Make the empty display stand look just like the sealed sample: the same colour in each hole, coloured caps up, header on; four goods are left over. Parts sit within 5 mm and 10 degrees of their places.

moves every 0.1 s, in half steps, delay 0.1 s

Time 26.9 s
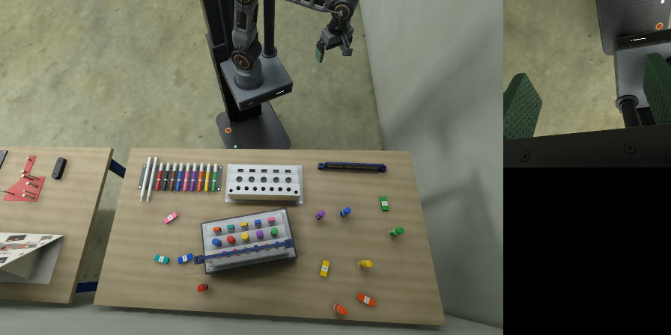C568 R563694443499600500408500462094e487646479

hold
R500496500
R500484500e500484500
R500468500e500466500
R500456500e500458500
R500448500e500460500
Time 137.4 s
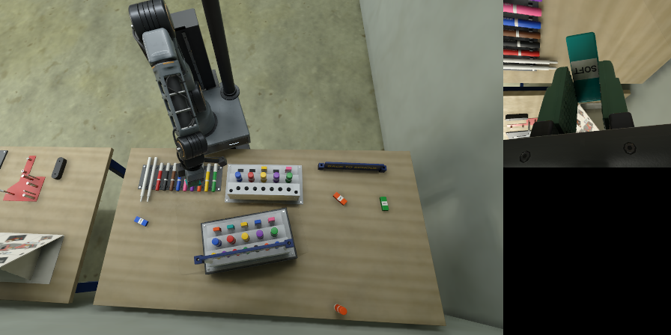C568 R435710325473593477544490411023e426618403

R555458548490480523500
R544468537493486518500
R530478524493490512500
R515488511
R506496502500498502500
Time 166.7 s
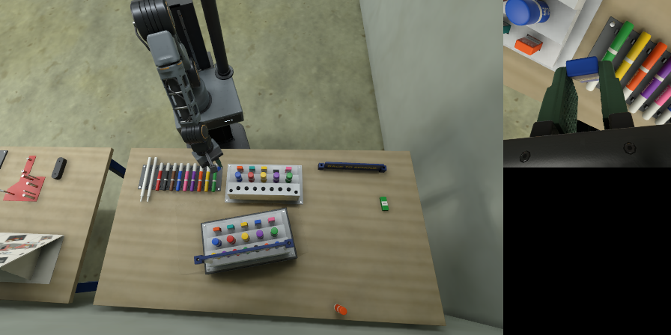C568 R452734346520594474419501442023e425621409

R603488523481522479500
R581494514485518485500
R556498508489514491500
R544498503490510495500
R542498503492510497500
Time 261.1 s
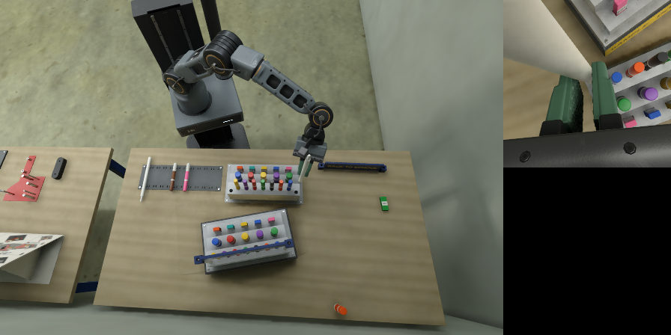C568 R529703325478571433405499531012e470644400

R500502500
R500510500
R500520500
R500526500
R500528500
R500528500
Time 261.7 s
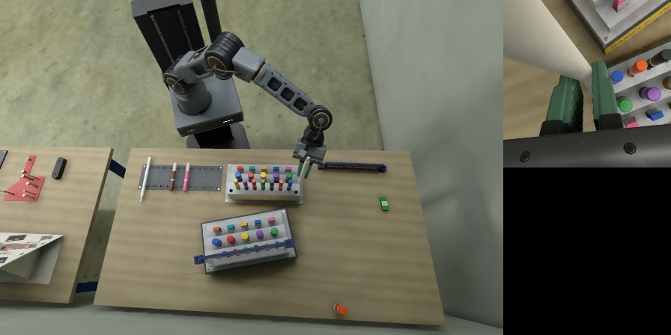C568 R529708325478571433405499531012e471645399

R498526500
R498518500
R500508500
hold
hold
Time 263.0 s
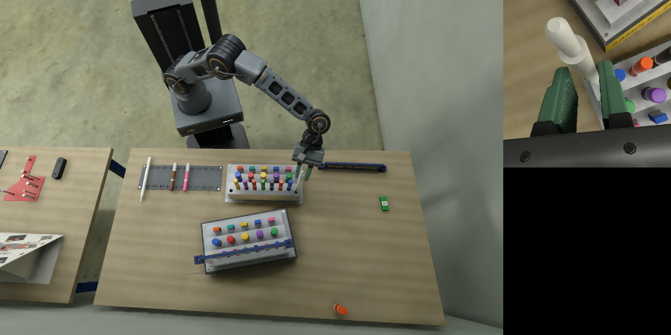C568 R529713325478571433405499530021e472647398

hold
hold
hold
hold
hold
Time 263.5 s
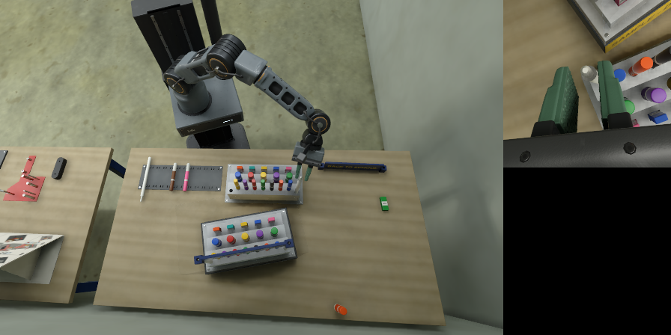C568 R529713325478571433405499530021e472647398

hold
hold
hold
R505484516
R506468530502500500500
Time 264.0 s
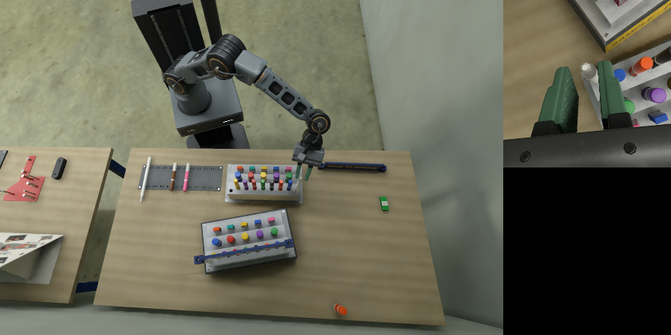C568 R529713325478571433405499530021e472647398

R488464533506500500500
R462472527514500501500
R432484519522500500500
R407494516528500500500
R395504509532500500500
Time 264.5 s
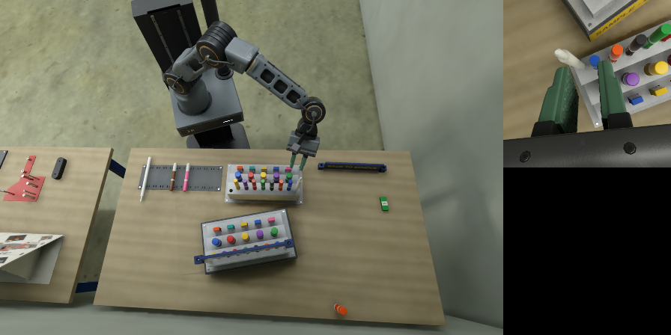C568 R522705332478577440404496529021e464638403

R394514501534500498500
R394522497532500498500
R394524497532500498500
R394526497532500498500
R394528497530500498500
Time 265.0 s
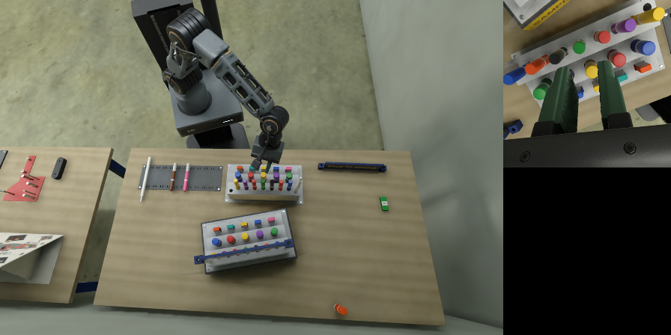C568 R493709333480592465404489526021e447628403

R396528497528500498500
R396530499528498498500
R398532499528498498500
R398534501528500498500
R400536503528500496500
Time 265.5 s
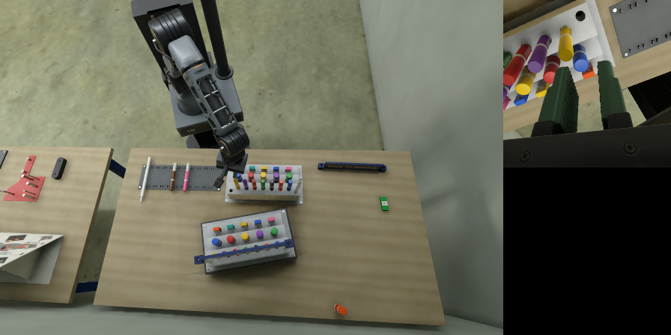C568 R464718332483598492404485521021e436626400

R400536503526498496500
R400536503526498496500
R399538505526498496500
R399538505526498494500
R399536507524498494500
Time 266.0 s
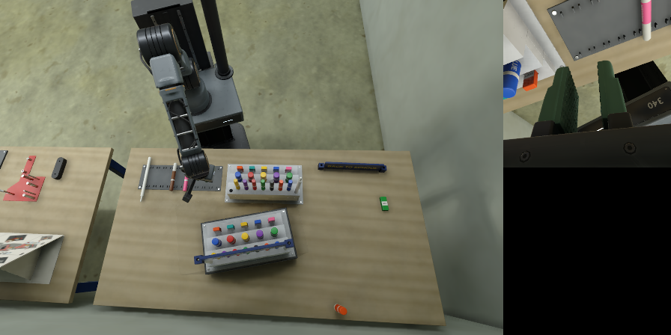C568 R436728333487598517403484516021e428628391

R401536509524498494500
R401536511524498494500
R399536511524496494500
R399536511524496494500
R401536513523498494500
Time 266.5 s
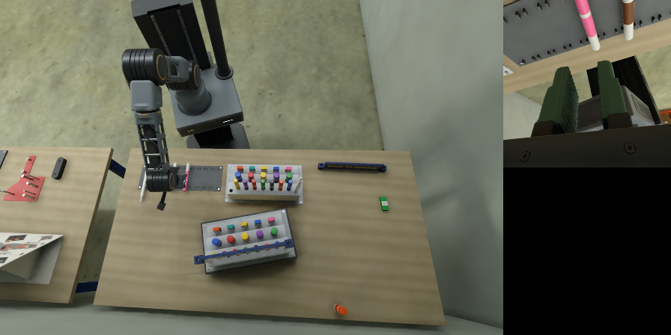C568 R409738336494591540401489511021e416636379

R401536515523498494500
R401536515523496494500
R401536515523496494500
R401534517523498492500
R402534519523498492500
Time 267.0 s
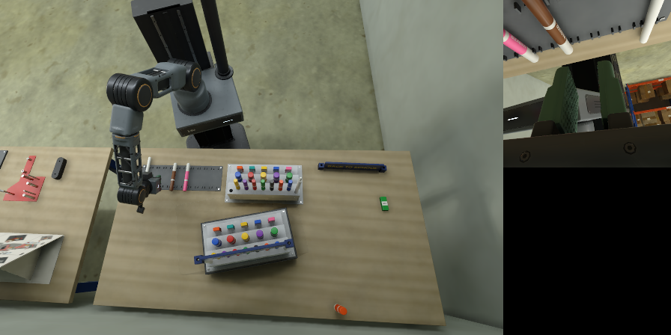C568 R381748339500581559400495507021e401649369

R416532520518496495500
R434530521514496497500
R462528521508498499500
R488526521
R501514514
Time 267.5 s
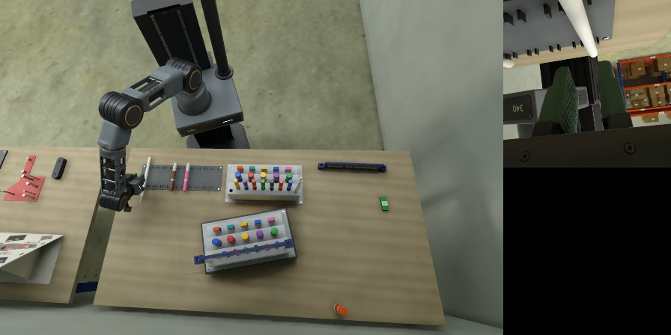C568 R361756345504570571400500505021e388663365

hold
hold
hold
R501514512
R502528526
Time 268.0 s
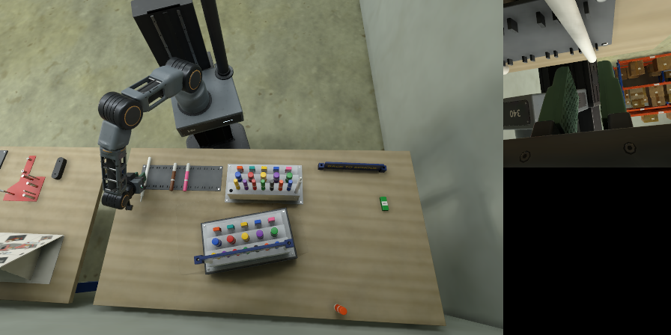C568 R362758347503571571400500504021e388663365

R502530530
R502526526
R503520520
R501514514
R499508508
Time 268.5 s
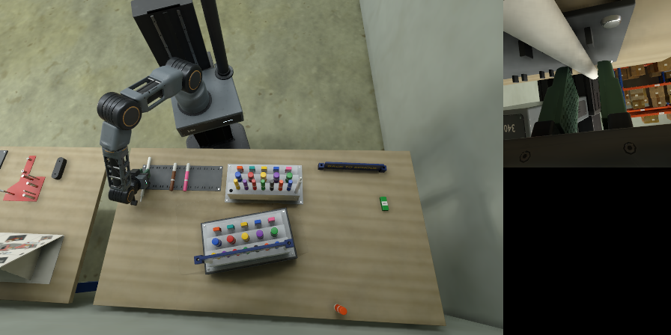C568 R362765354503571571400500504021e386664366

hold
hold
R500498498502500500478
hold
hold
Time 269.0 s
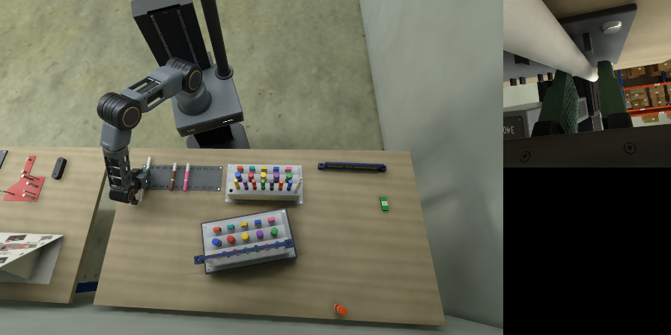C568 R362766355503570571400500504021e386664366

hold
hold
hold
hold
hold
R502478500
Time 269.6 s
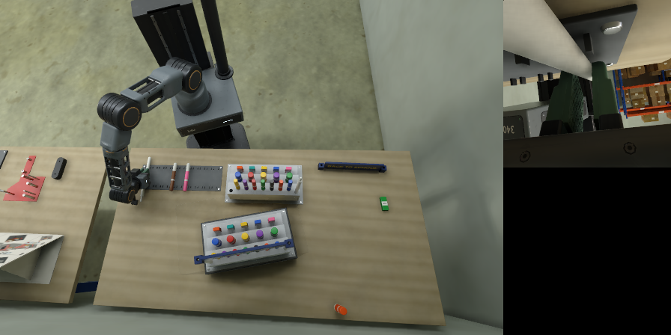C568 R362766355503570571400500504012e386665366

R506458498498498498500
R519460491490494493500
R533470484485492489500
R547474481479490486500
R558474478475486484500
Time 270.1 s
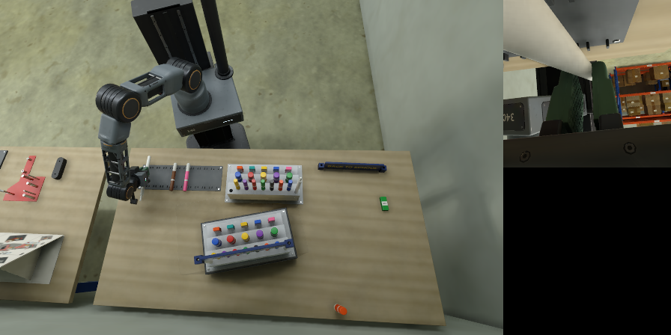C568 R366758353503574567400504500012e389656369

R562472476473486482500
R562472476471486480500
R562474478471486482500
R562474478473486482500
R562474478473486482500
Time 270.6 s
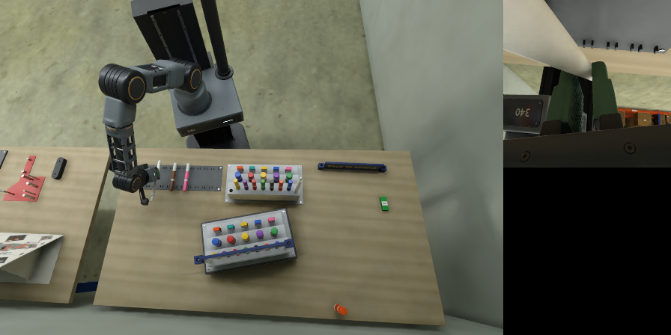C568 R383751347509588547403518484012e399643376

R564476478471486482500
R564476478471484482500
R564478478471484484500
R566478481471486484500
R566478481471486484500
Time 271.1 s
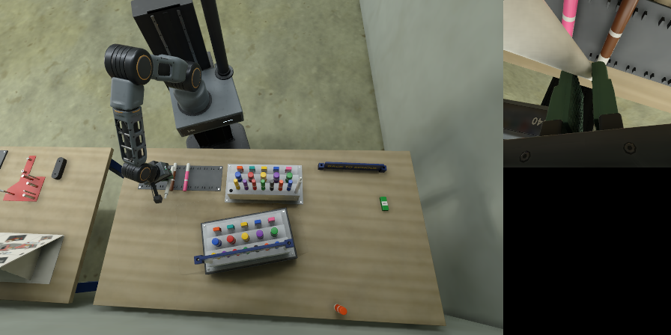C568 R400744341518595524411526464012e407634384

R566478481471486484500
R568480481471486484500
R568478481469486484500
R568478481469484484500
R569476483471484484500
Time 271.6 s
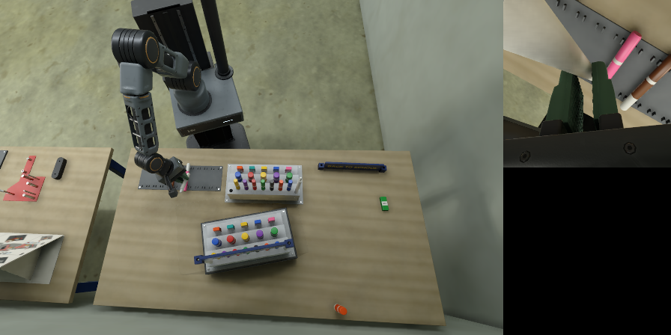C568 R419739336531595500421526445012e413628392

R571476483471486484500
R571474483469486486500
R573474483469484486500
R573472483469484486500
R575472483471486486500
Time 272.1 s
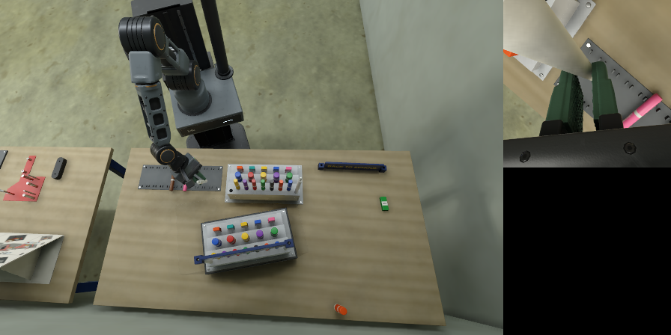C568 R438732332545587480433517428012e418625398

R575472483471486488500
R571472485471486488500
R559480488475488490500
R547492491480490493500
R526512494490494495500
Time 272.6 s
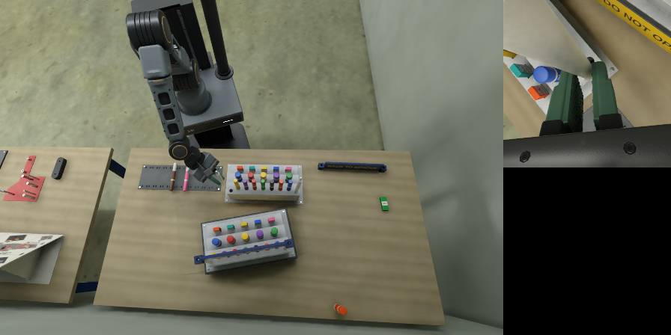C568 R457725328556575465444503417012e423624401

R510524499
R502518500
hold
hold
hold
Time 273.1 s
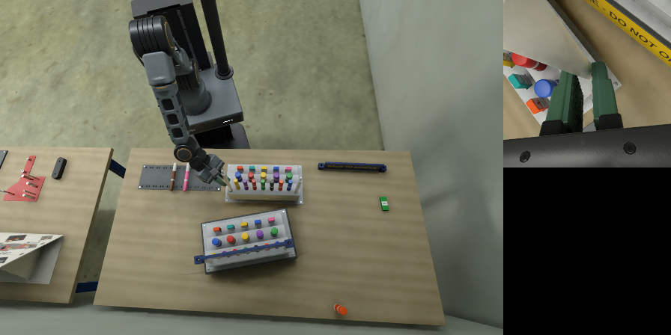C568 R461728327559572463446501416012e424625397

R500504498
R500508498
R500516500
R500518500
R500512500
R500504500
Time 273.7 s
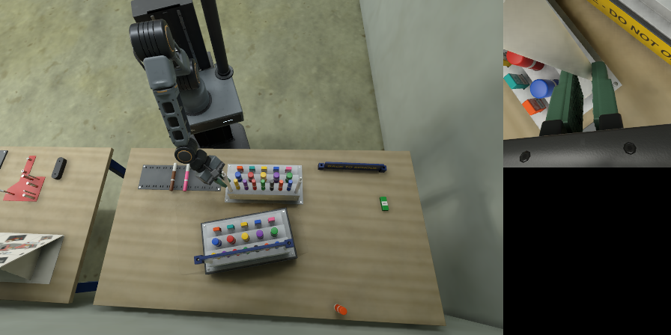C568 R461731327559572463446501416012e424626394

hold
hold
R498510500
R498522500
R500528500
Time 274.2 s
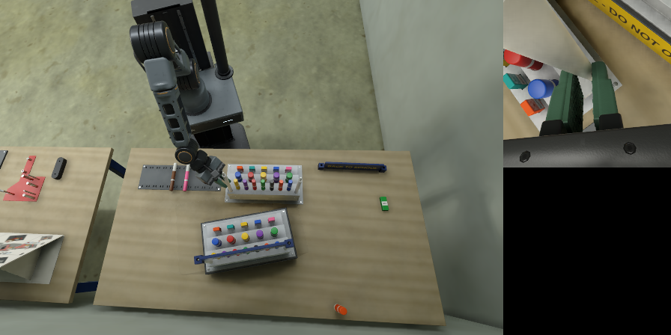C568 R461733327559572463447501416012e425627393

R500526500
R500526500
R500526500
R500518500
R500510500
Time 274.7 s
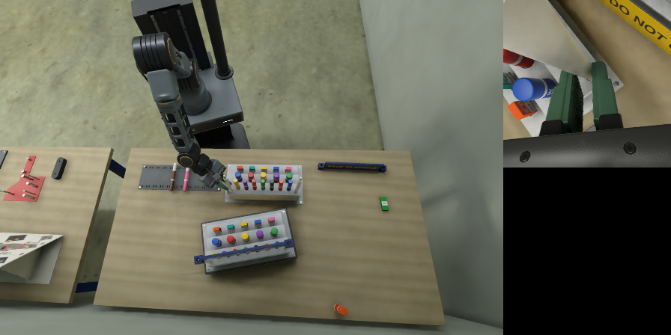C568 R461740327559572463446501416012e425631387

hold
hold
hold
R500500500498500498510
R500500500498500498509
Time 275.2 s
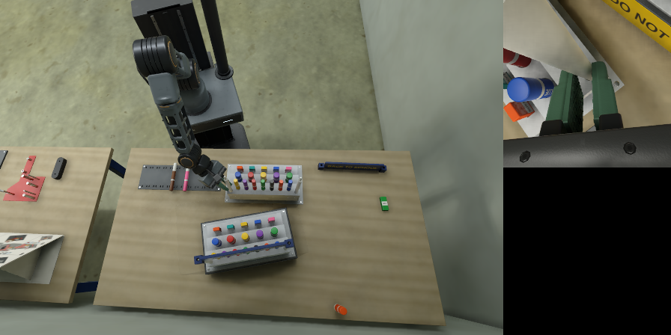C568 R461742327559572463446501416012e426631386

R500500500500500500500
hold
hold
hold
hold
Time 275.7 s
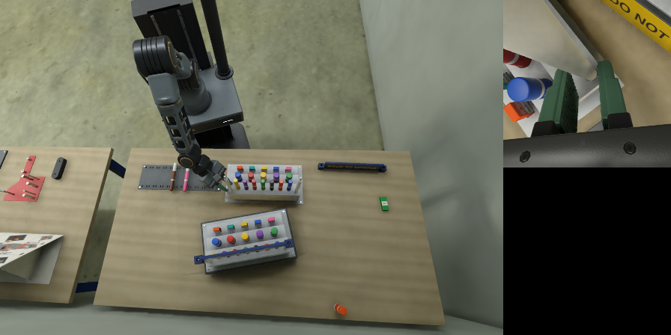C568 R461742327559571463446501416021e426631386

hold
hold
R485482509
R475466520
R481466541504496502500
R500474556508492507519
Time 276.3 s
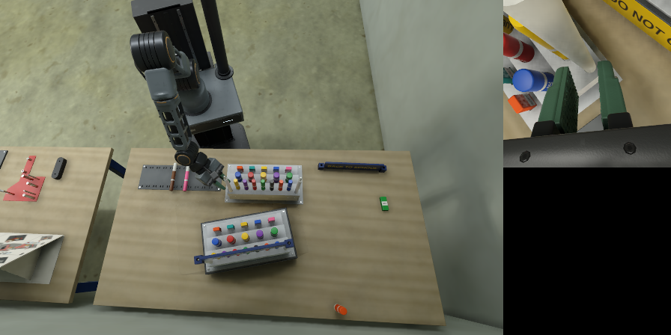C568 R458738329559571463446500416021e424629390

R528480562511490511500
R554486562511486513500
R581490548511484513500
R600492531509484511500
R607496520507484509500
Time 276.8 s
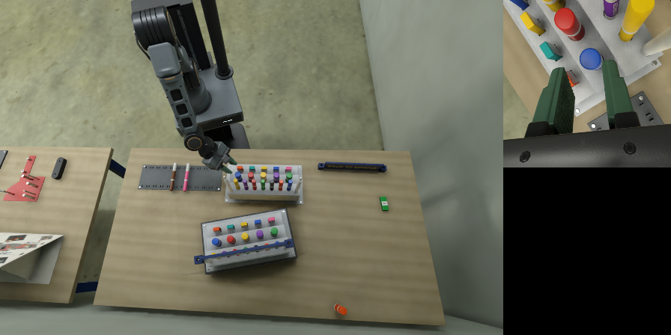C568 R468733344555580476456503411033e427623403

R609498514505484508500
R610500510506486506500
R610504510504486506500
R610506510502486506500
R610506508502488504500
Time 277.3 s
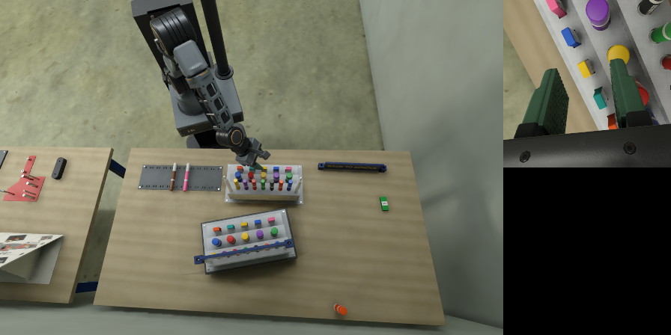C568 R497733348551585487468505405040e440626401

R610508508502488502500
R610510510500488502500
R610512510498488502500
R610514510500488502500
R608516510500488502500
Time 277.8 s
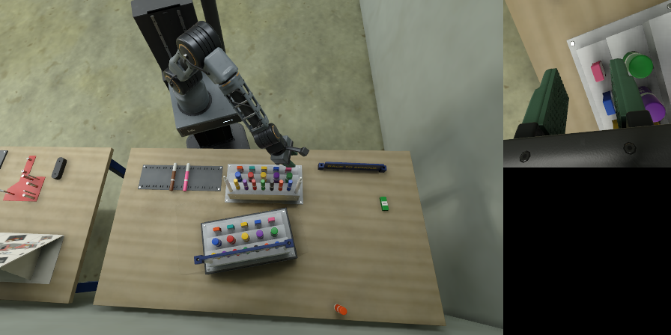C568 R528735351549587493479504402040e456635397

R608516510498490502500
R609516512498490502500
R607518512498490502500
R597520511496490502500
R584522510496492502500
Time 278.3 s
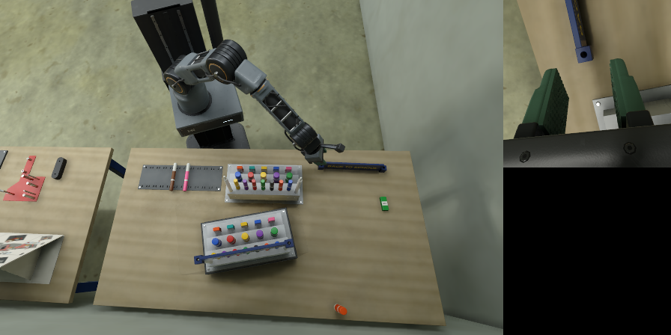C568 R557740355547588497489502401040e473650395

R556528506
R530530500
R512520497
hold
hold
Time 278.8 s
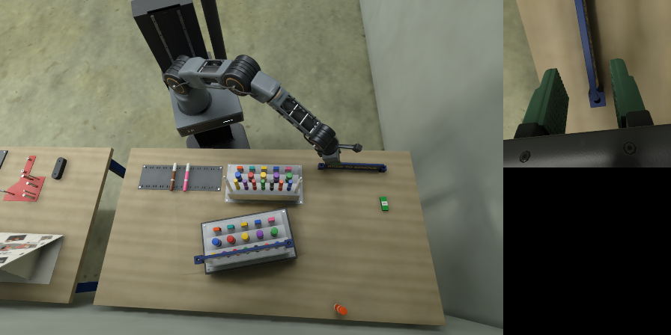C568 R571746356546589497493500400040e482663395

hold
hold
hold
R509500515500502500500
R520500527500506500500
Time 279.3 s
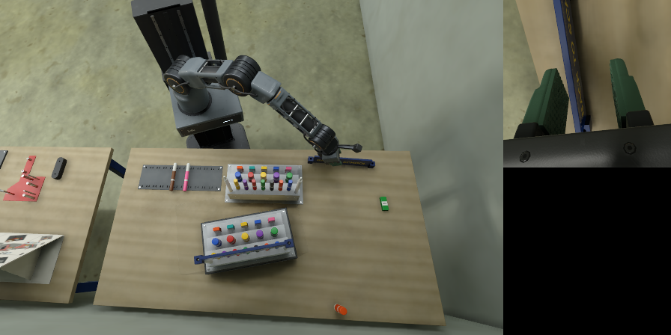C568 R571746356546589497493500400040e482663395

R522500528500506500500
R515500519500504500500
R507500511
hold
hold
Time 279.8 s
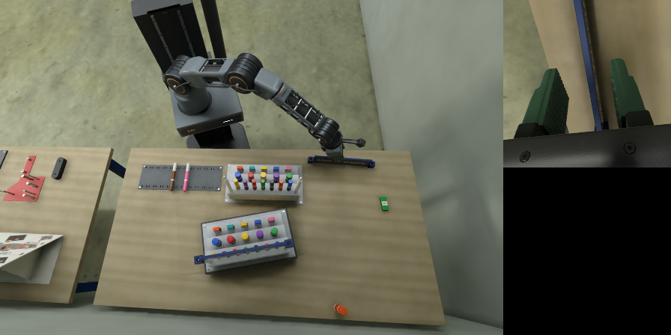C568 R575746362546589495489500401040e484664398

hold
R512526499
R526554496
R532566496
R530560496
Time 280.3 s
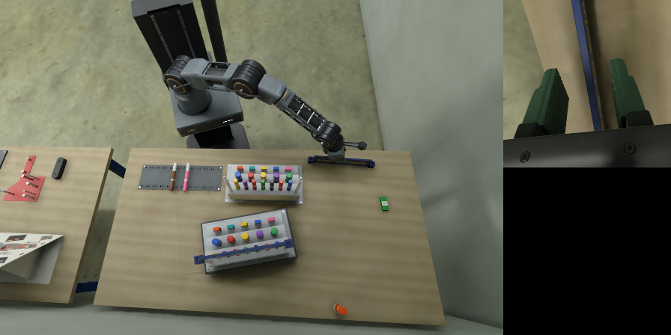C568 R579754361546589495489500401040e486670397

R522544498
R516530499
R508512499
hold
hold
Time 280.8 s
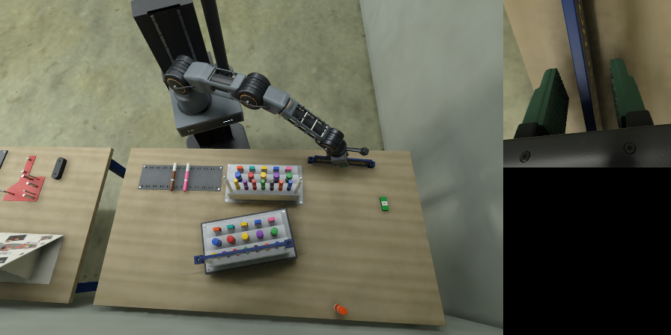C568 R583763361546589495489500401040e490685396

R500500500500500500460
hold
hold
hold
hold
hold
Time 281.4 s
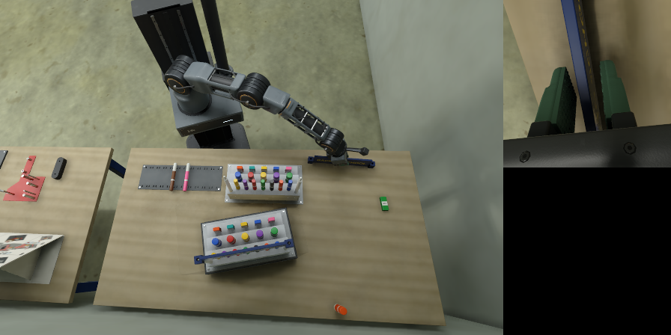C568 R583763361546589495489500401021e490685396

hold
hold
hold
hold
R498476498
R490450495
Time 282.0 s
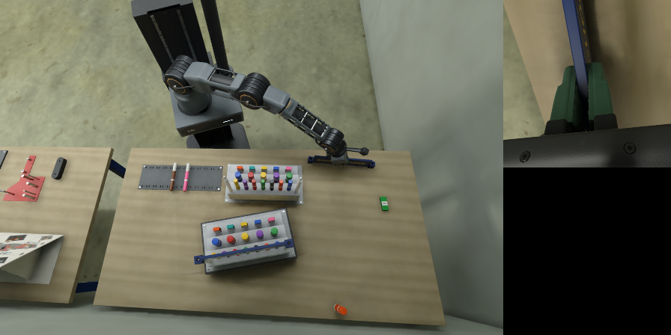C568 R583763361546589495489500401007e490685396

R469434484502498502500
R448430470
R434426463502498502500
R426426465502496502500
R422428466
